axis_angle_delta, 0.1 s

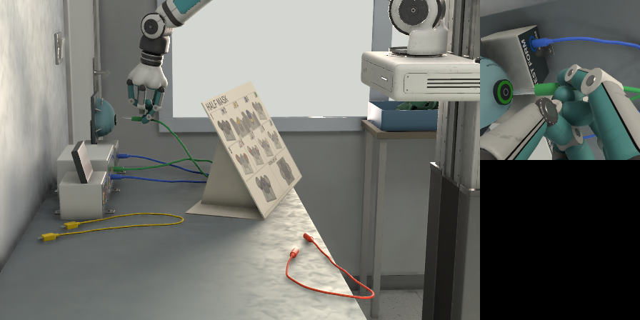R 720 -309 157, 19 -9 -98, -40 90 -16, 20, tips 0 31 90, 11 -6 148, 5 12 148, 8 -5 125, 18 3 106. Base. Camera 616 1827 515, -8 -97 -22, -100 8 1

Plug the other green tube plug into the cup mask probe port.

position: 0.7 0.0 -0.2; rotation: 0.03 0.48 0.88 0.8; gripper: 1.8; thumb: 0.0 -0.3 1.0; index: -0.3 0.6 -0.2; middle: 0.0 -0.7 -0.3; ring: 0.2 -0.9 -1.0; little: 0.3 0.5 -1.1
base: 0.0 0.0 0.0
